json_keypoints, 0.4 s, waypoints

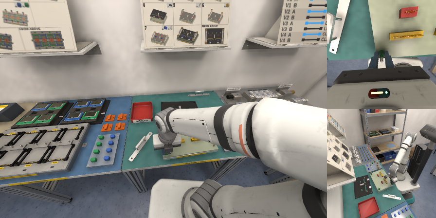R 246 155 50, 0 0 -100, 21 -98 0, 18. Base. Camera 6 155 549, 73 4 -68, 6 -100 0
{"arm": {"points": [246.6, 155.3, 170.4, 241.9, 173.3, 50.3, 250.0, 136.4, 50.4]}, "base": [0.0, 0.0, 0.000]}

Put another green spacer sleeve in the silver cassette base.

{"arm": {"points": [246.6, 155.3, 169.9, 240.2, 180.7, 49.9, 251.5, 129.2, 50.0]}}
